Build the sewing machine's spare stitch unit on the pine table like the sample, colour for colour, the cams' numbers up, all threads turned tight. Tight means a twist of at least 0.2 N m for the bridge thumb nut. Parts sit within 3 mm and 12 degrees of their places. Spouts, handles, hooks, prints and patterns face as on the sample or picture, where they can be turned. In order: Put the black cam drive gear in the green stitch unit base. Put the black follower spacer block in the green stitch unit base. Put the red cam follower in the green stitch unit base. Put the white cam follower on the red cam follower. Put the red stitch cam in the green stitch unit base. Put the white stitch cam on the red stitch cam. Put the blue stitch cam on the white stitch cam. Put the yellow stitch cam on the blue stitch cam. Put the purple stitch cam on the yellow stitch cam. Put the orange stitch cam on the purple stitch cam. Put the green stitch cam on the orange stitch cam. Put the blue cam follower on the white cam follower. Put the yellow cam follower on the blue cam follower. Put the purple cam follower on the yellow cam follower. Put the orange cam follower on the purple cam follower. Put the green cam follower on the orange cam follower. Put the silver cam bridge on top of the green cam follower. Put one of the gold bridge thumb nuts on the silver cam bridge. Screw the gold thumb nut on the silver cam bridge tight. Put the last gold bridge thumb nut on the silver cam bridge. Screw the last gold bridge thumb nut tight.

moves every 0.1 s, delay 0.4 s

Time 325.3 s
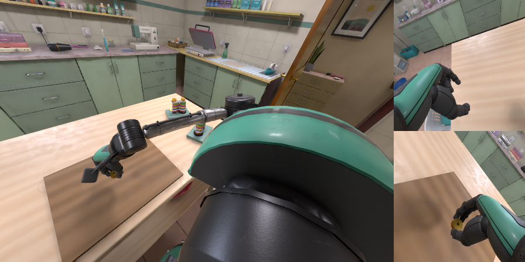C539 R442604312500600500404500528019t515528624i523562625m506562625r490543556l478541551e542550345 L354574219512597523588500453031t515485624i515421625m506456574r490460566l479461560e420541128 E439536

R541487548500485501500e528481477
R542488547500484500500
R542488546500484500500
R541488545500483500500
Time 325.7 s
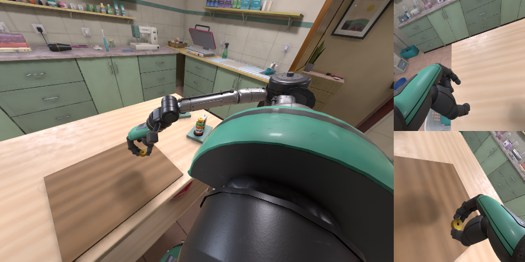C539 R459600333501600500400501505019t515528624i523562625m506562625r490543556l478541551e565530337 L354574219512597523588500453031t515485624i515421625m506456574r490460566l479461560e420541128 E439536

R541488546500483500500
R541488546499484499500
R541488546499484499500
R541489546500483499500
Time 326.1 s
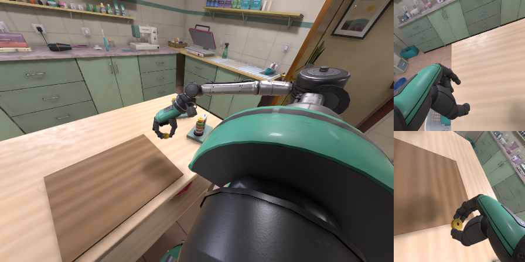C539 R477594354500600500402500483019t515528624i523562625m506562625r490543556l478541551e575525329 L354574219512597523588500453031t515485624i515421625m506456574r490460566l479461560e420541128 E439536

R541491546500484499500
R541495545500484499500
R538499543500485499500
R530505534500488498500
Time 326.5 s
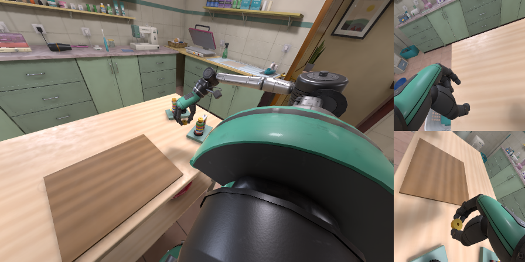C539 R494589374499600499408499460019t515528624i523562625m506562625r490543556l478541551e574527330 L354574219512597523588500453031t515485624i515421625m506456574r490460566l479461560e420541128 E439536

R521510524500491498500
R511508513500494498500
hold
R500501499
